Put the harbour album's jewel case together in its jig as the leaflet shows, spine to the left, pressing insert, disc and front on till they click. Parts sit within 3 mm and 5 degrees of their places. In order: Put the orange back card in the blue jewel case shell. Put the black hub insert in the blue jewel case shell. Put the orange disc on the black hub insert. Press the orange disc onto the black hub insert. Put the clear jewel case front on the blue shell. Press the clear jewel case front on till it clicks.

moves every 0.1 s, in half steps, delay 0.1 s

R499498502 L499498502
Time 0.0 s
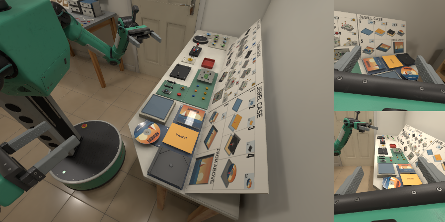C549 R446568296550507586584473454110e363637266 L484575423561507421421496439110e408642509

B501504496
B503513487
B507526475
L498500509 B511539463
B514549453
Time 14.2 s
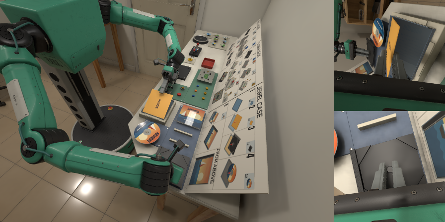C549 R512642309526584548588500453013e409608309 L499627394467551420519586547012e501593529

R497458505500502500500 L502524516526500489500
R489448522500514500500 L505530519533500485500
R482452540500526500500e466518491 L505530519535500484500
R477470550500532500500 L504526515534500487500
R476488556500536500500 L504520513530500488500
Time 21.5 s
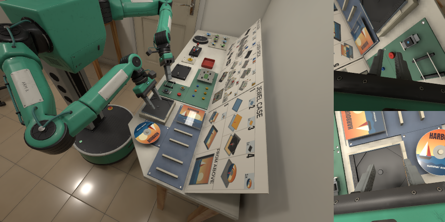C549 R492626370551583478460500408070e414595306 L508626420523576439475565571024e499570545

R460484401500480500500 L446508424495472495500
R460488401500480500500 L440508417492468494500
R459488404500482500500e378464451 L437506416490468494500e524552371
R459486405499482498500e381460460 L436506418490468494500e513548361
R459484405499482498500 L436508420490466494500e503548354
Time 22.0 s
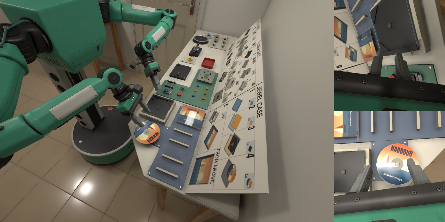C549 R482623344555583487477500403070e382585291 L493628398543570443460571558024e506582514

R459486405500482500500 L436508420492466494500
R459486405500480500500 L438508420492468494500
R461486405499480498500 L438510420492470494500e466538354
R461486405499482498500 L441512421493472496500e462498355
R459486405499482498500 L448520419495478497500e461458361
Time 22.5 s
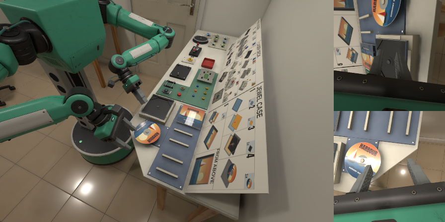C549 R472619317557582497494500400070e353576288 L476631376562564454449577539024e500591473

R460486409499482498500 L457524419497484497500e456442371
R466488422500484500500 L467526426497490497500e457446396
R475488439500486500500 L477524440e463466427
R482492459500490500500 L489518461
R489494476 L494512479
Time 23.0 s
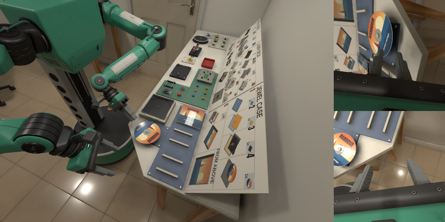C549 R463617297557582505508501400070e339571290 L469638357567561458448579533024e490580449

R493496491498498501500 L495504491
L498500499
R499498502
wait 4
L499498504500498500500
hold
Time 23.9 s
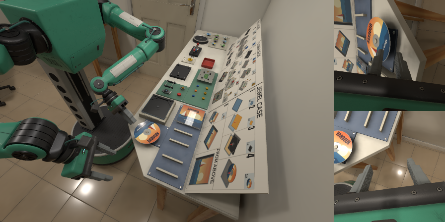C549 R463617296557582505509500400070e339570290 L469639356567561458448579533024e489581448

hold
L511504495493500490500
L522510490485500477500
L525510487482500474500
L522508488485500477500
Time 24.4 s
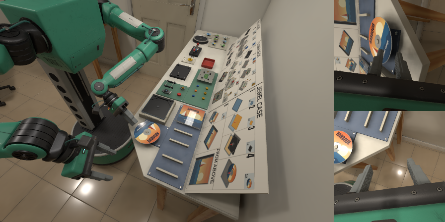C549 R463617296557582505509500400070e339570290 L472640354573551455457586527024e488582446

L518506491489500484500
L515504494493500491500e493496490
L510498497e495488491
L504492499
L501492502
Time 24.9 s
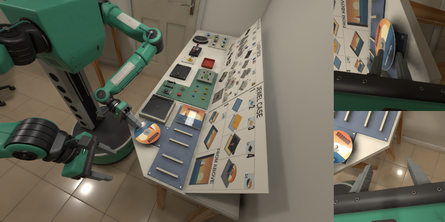C549 R463617296557582505509500400070e339570290 L476641351578540452466592521024e486581444

hold
hold
L499498502500500500476
hold
hold
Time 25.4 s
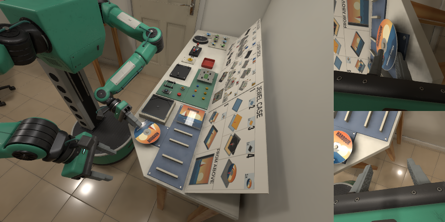C549 R463617296557582505509500400070e339570290 L477641351578541452465591521009e487581444

hold
L499504502
L501496502
L502486499
L504482499
